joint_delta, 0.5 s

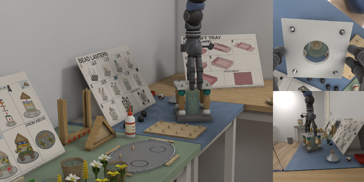R joints -8 117 -7 121 -62 16 33, 518 -611 152, 0 3 -100, -4 100 3, 135, tips 0 -84 176, 15 73 178, -15 73 178. Torso joints 642. Base. Camera 729 1198 538, 1 -97 -23, -100 -1 -2

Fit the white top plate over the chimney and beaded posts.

R500499499500500500499513t500493500i500510500m500510500
